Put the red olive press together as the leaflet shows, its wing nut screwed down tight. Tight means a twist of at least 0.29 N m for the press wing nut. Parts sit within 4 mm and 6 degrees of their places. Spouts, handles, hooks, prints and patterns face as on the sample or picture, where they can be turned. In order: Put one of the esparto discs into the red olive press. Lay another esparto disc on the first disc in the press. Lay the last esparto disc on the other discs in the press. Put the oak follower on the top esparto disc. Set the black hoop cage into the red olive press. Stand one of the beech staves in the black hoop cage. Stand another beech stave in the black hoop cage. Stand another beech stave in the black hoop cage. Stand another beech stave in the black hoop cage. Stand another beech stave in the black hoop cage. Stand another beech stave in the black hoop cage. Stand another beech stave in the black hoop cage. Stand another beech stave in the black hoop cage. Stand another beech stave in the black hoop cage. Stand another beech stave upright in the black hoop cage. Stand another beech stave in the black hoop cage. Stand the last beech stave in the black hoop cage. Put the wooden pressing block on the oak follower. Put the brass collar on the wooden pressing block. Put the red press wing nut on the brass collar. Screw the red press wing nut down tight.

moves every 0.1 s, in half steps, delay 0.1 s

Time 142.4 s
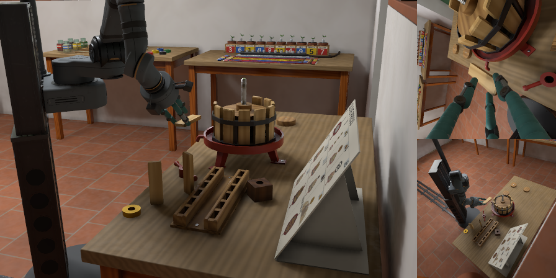C519 R478595594531569565564535432042e443491562

R568412545468494485500
R566420550458490483500
R560438551449484482500
R552456548441482483500
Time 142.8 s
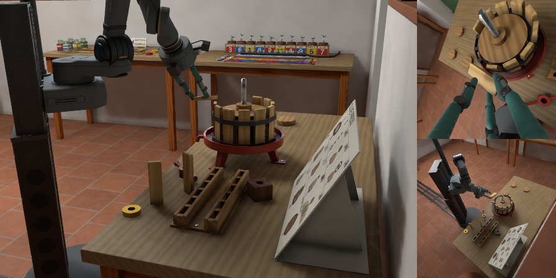C519 R492577603535582545571508430042e437476595

R542468543441482488500
R534476540444484491500
R527482534448484494500
R523484529454484498500
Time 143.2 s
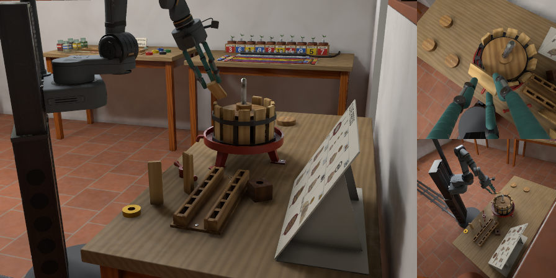C519 R501571613539591512580473446042e427473622

R520486528457486501500
R520490527458488502500
R517492525458488504500
R517494525459488506500
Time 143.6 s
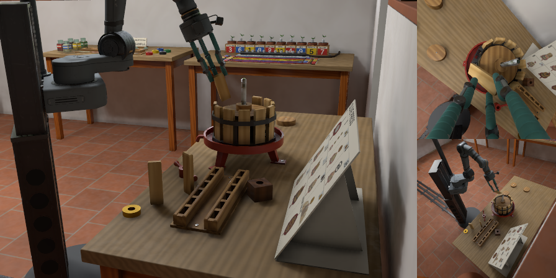C519 R506568619539591486585459467042e425473637

R517494525456488509500
R520496527453488513500
R523500529450488514500
R523504529450488516500
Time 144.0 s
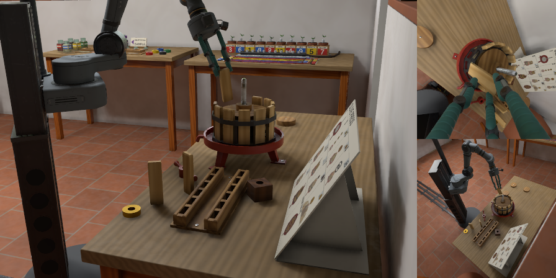C519 R510567626534585460591459491042e431476649

R519506525460490514500
R512506514473494509500
R504504505487498505500
hold
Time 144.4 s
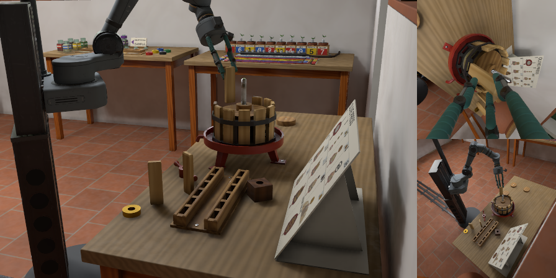C519 R514568630531574441594467507042e442482660

hold
hold
R500502500500500500500
R499508498
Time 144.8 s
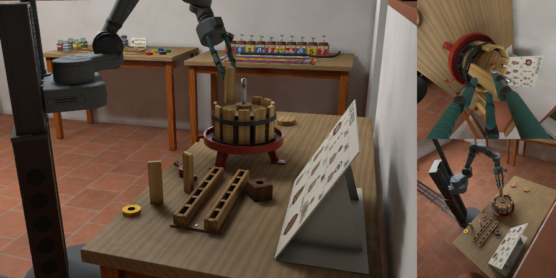C519 R514568630530574440594467507042e442483661

R498516496
R499526498500498500500
R500536500
R500552500
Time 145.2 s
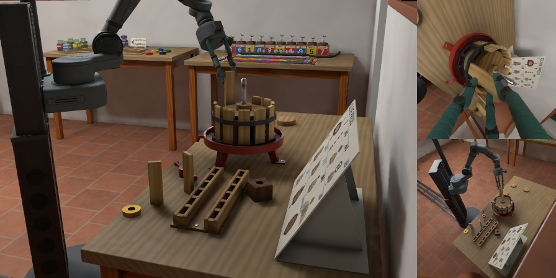C519 R514573630531574441594467508042e443483661

R500572500
R500576500
R500560500500500500500
R498542501
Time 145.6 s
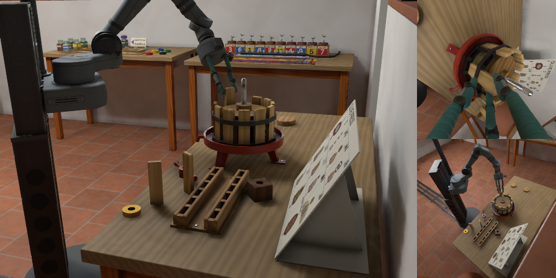C519 R513587630530574440594468508042e450489663

R498532501
R500522500
R500510500
hold
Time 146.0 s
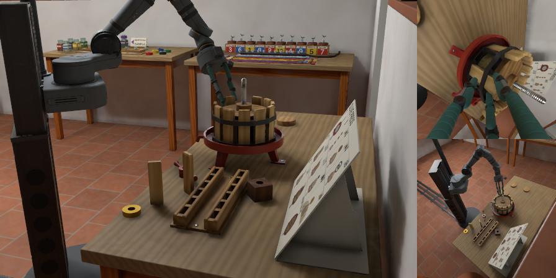C519 R513594630530574441594468508042e454493665

hold
hold
R500500500500500500510
hold
hold
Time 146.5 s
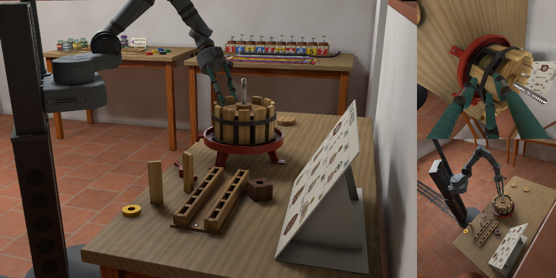C519 R513594630530575441594468508042e454493665

hold
hold
hold
R497488503
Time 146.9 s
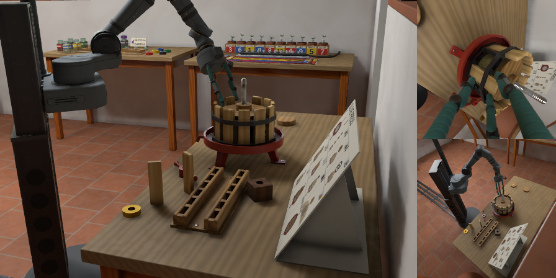C519 R513594630530575441594467508052e454493665

R494468511
R487452499502498504500
R474448469507494512500
R464458435515490520500
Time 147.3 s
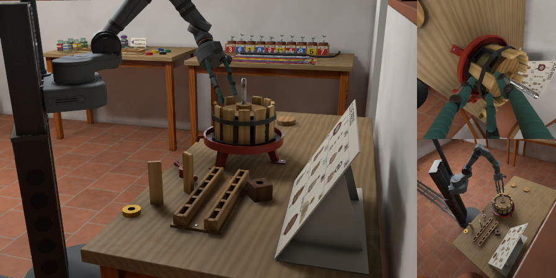C519 R512587631530575441594468508052e450489664

R461476406519484525500
R463492394521482524484
R466500397520484522500
R470504402518484523500
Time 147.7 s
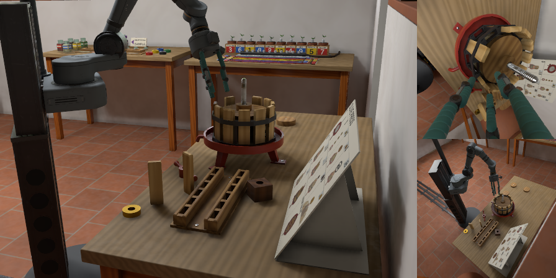C519 R504581613523586455597482516051e442479647

R472508406517484521500
R474514407518484518500
R474518407520482518500
R475522402520482518500
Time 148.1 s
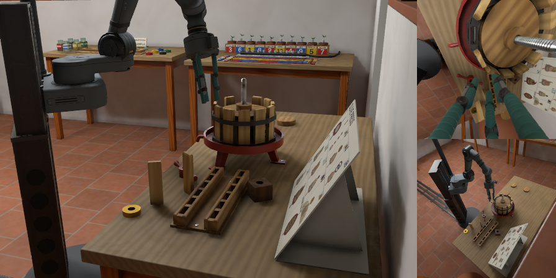C519 R498583592514594470597494525036e443477628

R473526399523480519500
R474528394525478518500
R475530391524478516500
R472532390526478515500
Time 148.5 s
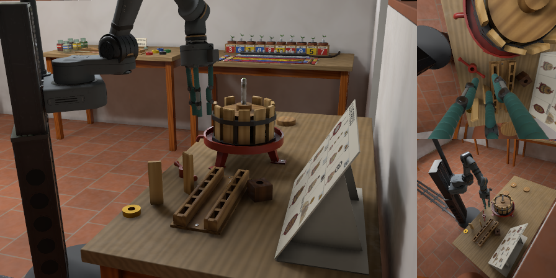C519 R492588569503599488592502539036e449480604

R473534392525478513500
R476536400524480512500
R477536414521482509500
R482532436515486505500
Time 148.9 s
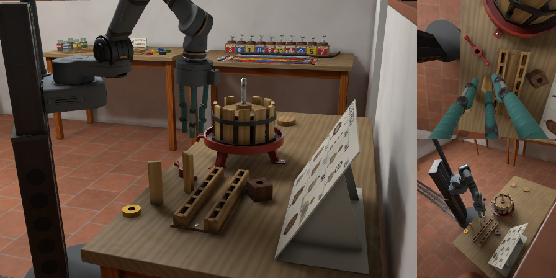C519 R486596546492599507585503553036e456491575

R489524457510490502500
R495514476505494502500
R499506492
hold
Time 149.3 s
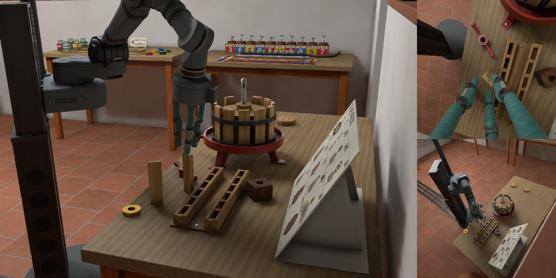C519 R483601536487598516580500560036e457500561

hold
hold
R498520501
R497538503499502498500
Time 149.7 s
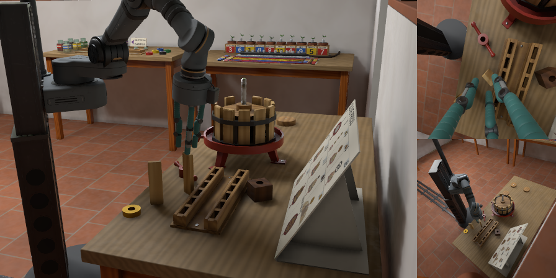C519 R483601536488598516580500560036e457500562

R497540503
R496530502
R498516501
hold
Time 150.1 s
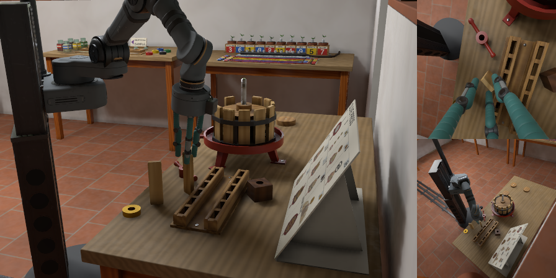C519 R483609536488598516581500559036e459503560

hold
R500500500498500501473
hold
R500500500500500500500
